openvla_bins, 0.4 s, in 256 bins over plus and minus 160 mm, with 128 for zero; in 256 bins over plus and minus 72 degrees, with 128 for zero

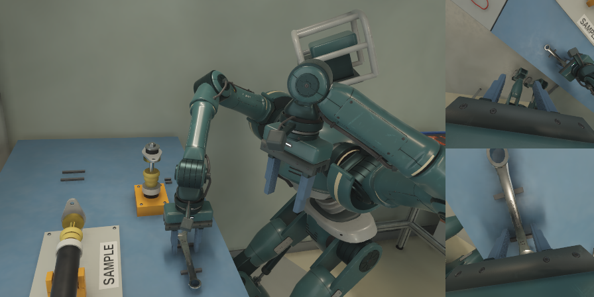R -93 245 864, -11 90 41, -96 2 -28, 44. L 110 84 620, -12 90 42, -65 -39 65, 57. Base. Camera 603, 10 -90 -41

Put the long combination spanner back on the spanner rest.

131 113 121 128 128 128 102 128 128 128 128 128 128 133 128 128 128
